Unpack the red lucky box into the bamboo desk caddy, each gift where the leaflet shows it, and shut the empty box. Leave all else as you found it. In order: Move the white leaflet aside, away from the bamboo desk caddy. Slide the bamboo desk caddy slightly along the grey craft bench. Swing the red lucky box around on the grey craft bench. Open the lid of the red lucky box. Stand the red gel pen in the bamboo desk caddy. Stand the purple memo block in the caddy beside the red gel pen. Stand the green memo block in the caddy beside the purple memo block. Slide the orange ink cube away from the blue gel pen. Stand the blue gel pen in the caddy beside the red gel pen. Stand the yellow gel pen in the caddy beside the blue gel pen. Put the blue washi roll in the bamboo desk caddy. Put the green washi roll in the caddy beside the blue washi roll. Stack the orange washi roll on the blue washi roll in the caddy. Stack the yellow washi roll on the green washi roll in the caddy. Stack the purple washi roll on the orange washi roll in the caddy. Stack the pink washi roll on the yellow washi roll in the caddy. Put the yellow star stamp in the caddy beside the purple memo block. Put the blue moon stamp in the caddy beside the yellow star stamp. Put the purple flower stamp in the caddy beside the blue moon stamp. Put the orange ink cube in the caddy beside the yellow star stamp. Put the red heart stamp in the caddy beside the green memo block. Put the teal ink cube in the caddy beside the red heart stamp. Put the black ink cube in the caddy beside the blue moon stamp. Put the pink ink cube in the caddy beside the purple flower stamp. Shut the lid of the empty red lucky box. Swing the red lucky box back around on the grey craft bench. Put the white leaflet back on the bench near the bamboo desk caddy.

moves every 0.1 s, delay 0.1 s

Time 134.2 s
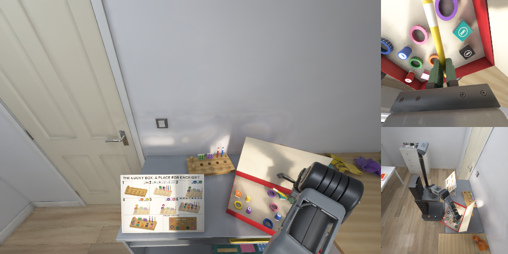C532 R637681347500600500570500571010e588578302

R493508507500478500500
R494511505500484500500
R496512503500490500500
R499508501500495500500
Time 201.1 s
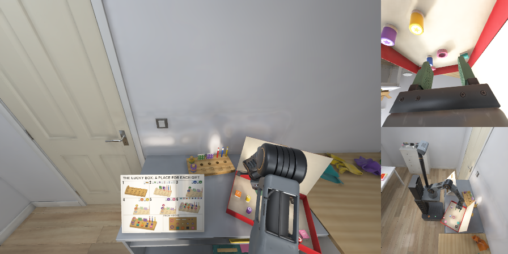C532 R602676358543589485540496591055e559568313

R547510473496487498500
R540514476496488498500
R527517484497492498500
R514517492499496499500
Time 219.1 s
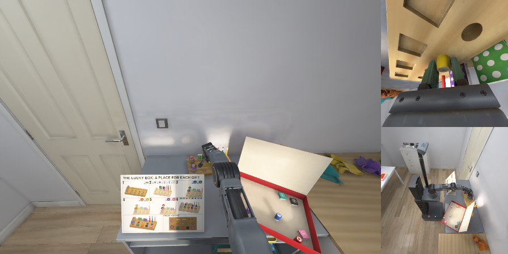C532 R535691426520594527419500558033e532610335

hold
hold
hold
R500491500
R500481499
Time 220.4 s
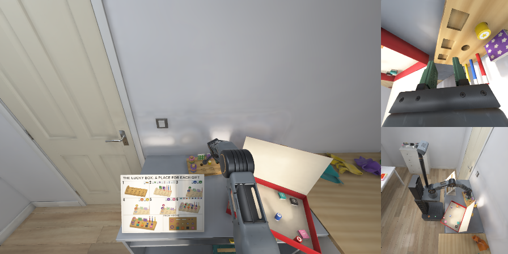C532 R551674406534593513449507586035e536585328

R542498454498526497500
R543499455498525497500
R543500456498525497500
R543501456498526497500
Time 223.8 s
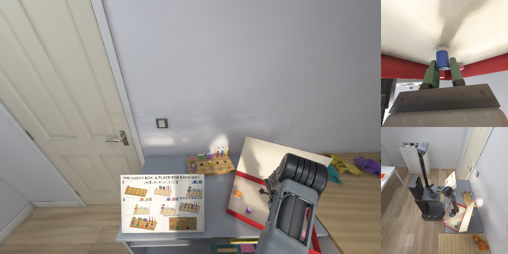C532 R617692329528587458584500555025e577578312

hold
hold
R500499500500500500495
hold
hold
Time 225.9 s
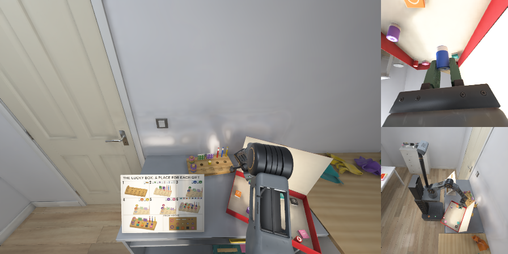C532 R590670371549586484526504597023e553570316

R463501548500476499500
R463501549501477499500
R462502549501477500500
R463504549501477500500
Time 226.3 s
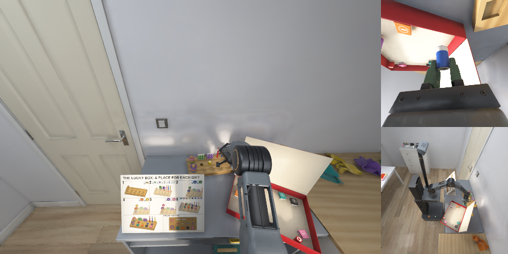C532 R573670392553585501491504600023e544576322

R465506550501477500500
R468508552501476501500
R471510553501476502500
R478515549501478503500
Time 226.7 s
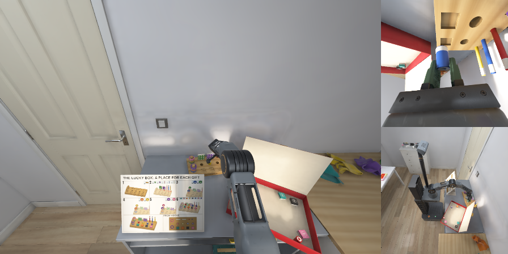C532 R557674416547586522454503589023e536591331

R485521542501480503500
R492522528502487502500
R498520514502494501500
R501511505
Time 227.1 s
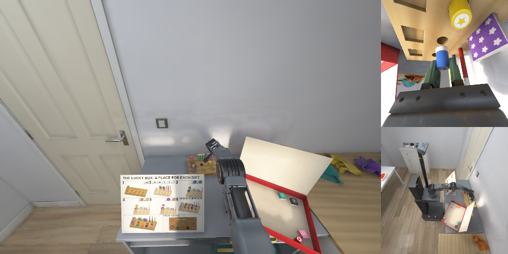C532 R552682429539587531437501577023e536606335

R502504501
hold
hold
R500503499
R500506499
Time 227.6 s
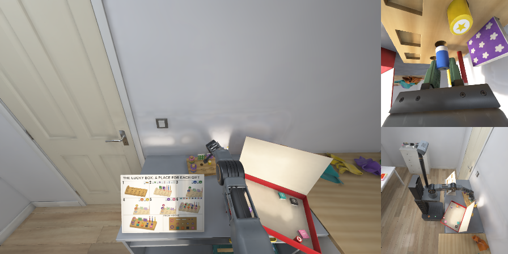C532 R552683429539586532437500577023e536607335

R500507499
R500505500
R500504500
R500504500
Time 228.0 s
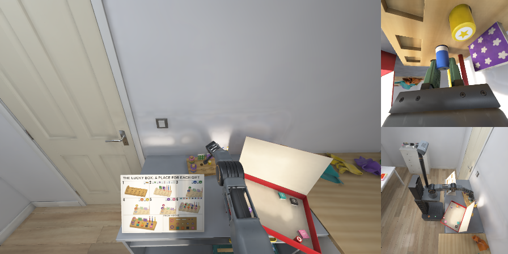C532 R552686429539586532437500577023e536608335

hold
hold
hold
R500503500
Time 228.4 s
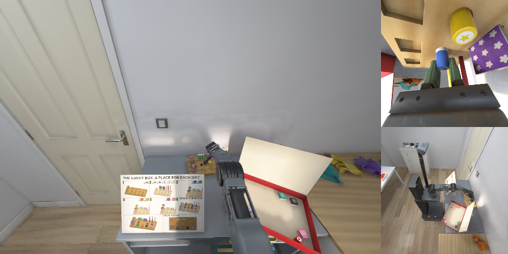C532 R552687429539586532437500577023e536609336

R500507500
R500509500
R500507500500500501510
R500504500500500501508
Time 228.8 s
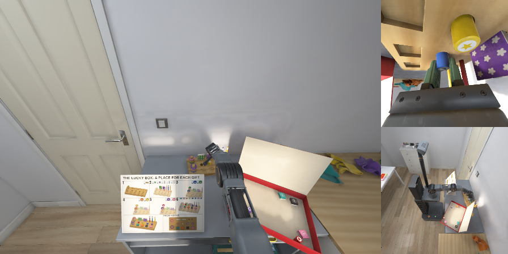C532 R552690429539587532437500577023e536611336

R501502500500500500500
hold
R500500500
hold
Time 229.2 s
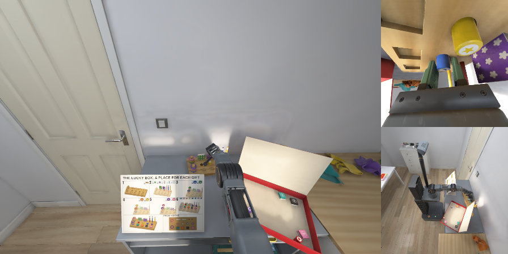C532 R552690429539587532437500577031e536612336

hold
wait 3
R500490500
R500480499
R502472495500503500500
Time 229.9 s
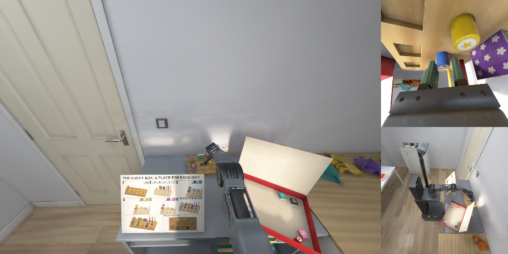C532 R552688429539587532437500577031e536610336

R505470487499507500500
R511475473498514501500
R516483458497522501504
R520490447497526500500
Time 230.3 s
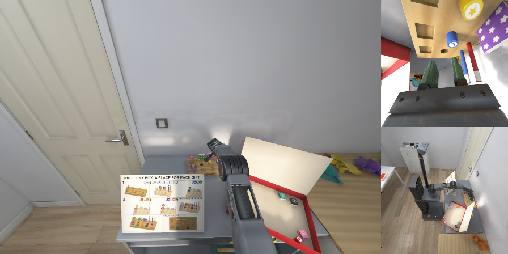C532 R556677420542587524449501586031e537597333

R521494441497528499500
R522497438497528498500
R522499438498527498500
R521501438499526498500
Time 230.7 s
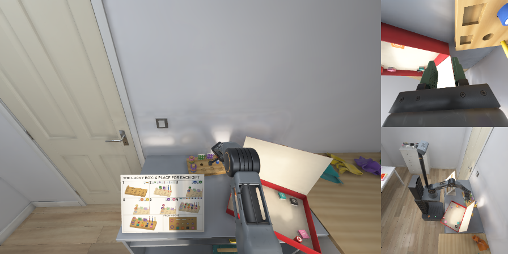C532 R566674392549587501492504600035e540579324

R521501438499526498500
R521503438499526499500
R520504438500526499500
R519505438501526500500
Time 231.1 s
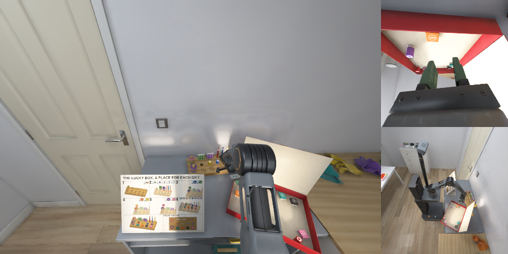C532 R575675366548586482529504596035e545569317

R517507439501526500500
R514511444501525500500
R510515451501522499500
R506518466501515499500
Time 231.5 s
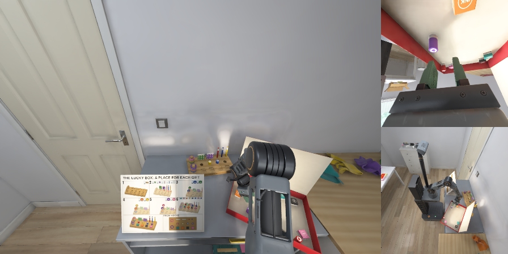C532 R581679342539586469561501580035e551565312

R503518482500508500500
R501511493
R501503498500501500500
R500500500
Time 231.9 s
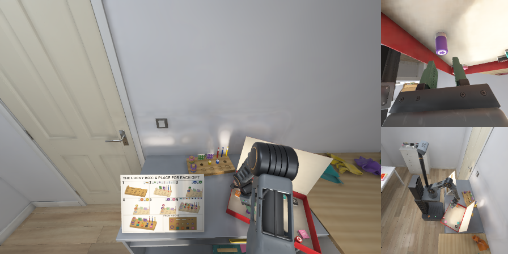C532 R582684337537586466566501575035e553567313

hold
R500501501
R500507500
R500513500
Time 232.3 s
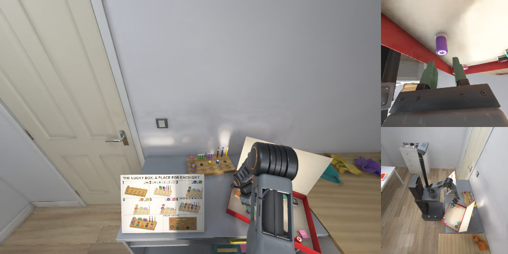C532 R582685337537586466566501575035e553568314

R500515500
R500514500
R500512500501500500500
R500509500
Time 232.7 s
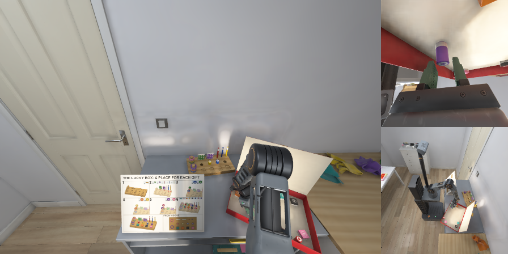C532 R582691337537586466566501575035e554571317

R500505500
hold
hold
R500500500500500500495
hold
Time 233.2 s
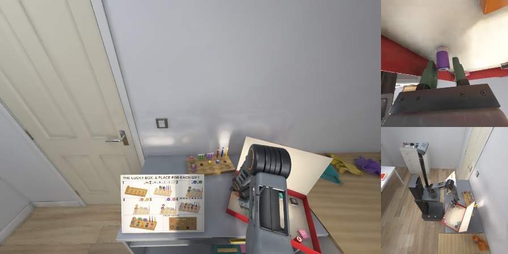C532 R582693337537587467566500575035e554573318

hold
R500500500500500500495
hold
R500500500500500500495
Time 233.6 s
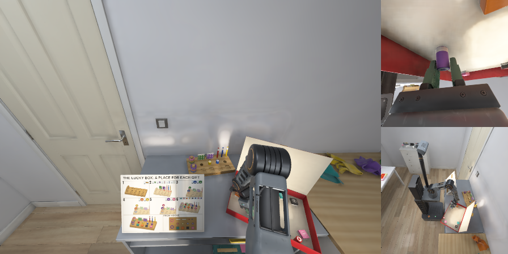C532 R582693337537587467566500575025e554573318

hold
R500500500500500500495
hold
R500500500500500500495
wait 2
R500489500
R500478500
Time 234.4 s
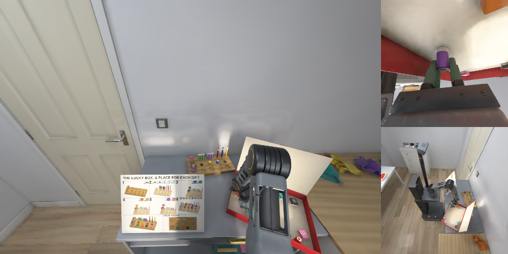C532 R582692337537587467566500575023e554573318

R500467500
R500462501500499500500
R499466510501495501500
R497475521503490503500
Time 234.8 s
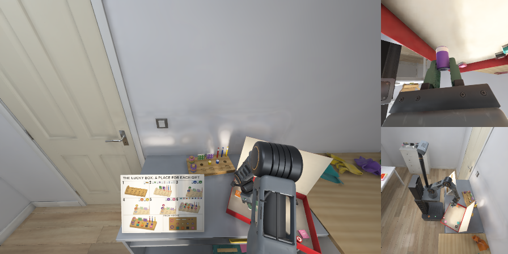C532 R581676339538587469564500577023e552562309

R495484536505483504500
R493489547507477504500
R489493552507474503500
R486495553507473503500
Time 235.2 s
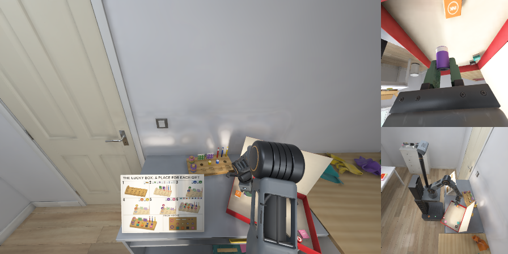C532 R578671357539591488538496593023e549561308

R482497552506472502500
R478498551504472501500
R474499551502472500500
R473500550502472499500
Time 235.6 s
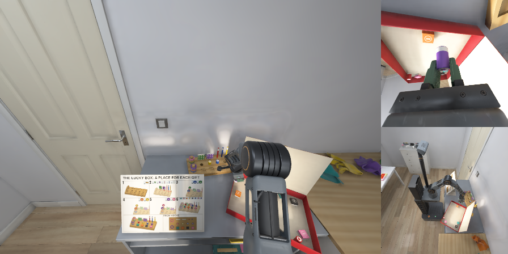C532 R570670376538592507503491600023e546564312

R473502550501471498500
R475504552500471497500
R481507555499472496500
R489508557499472496500
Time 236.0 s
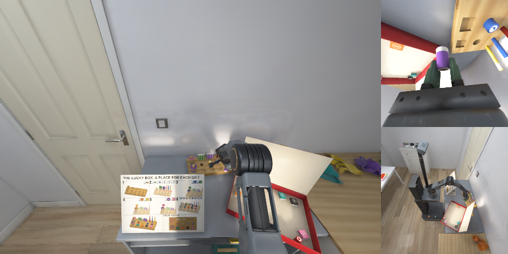C532 R559671401534591524456493590023e541575322

R501509558500473495500
R512511557501474494500
R521516550501477494500
R523519540502482494500
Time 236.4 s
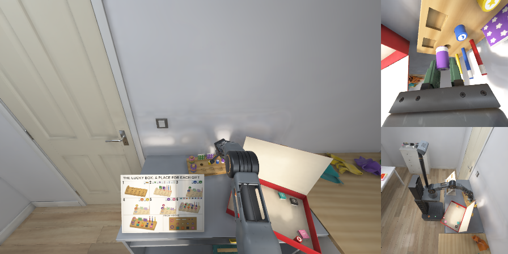C532 R562676425530589535426498567023e543594331

R519520525502488496500
R511518513501494497500
R505512504501498499500
R502505501
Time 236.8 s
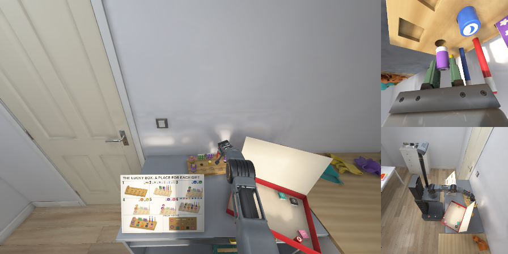C532 R567683432529587540419500558023e546606335

R501500500500500500500
hold
hold
R500504499
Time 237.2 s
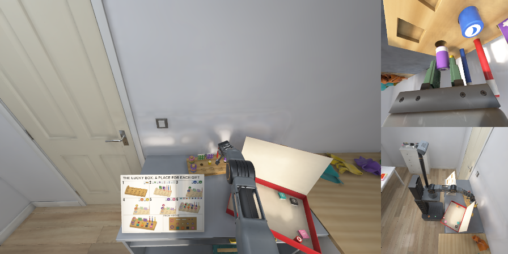C532 R567683432529587540419500558023e546606335

R500507499
R500508499
R500505500
R500504500
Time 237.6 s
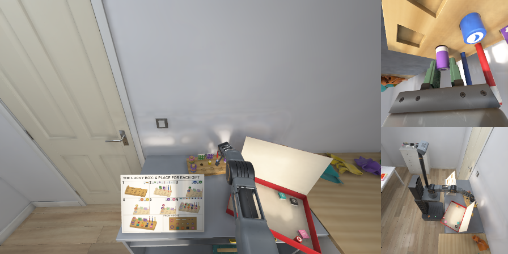C532 R567686432529587540419500558023e546607335

R500503500
R500502500
hold
hold
R501504500
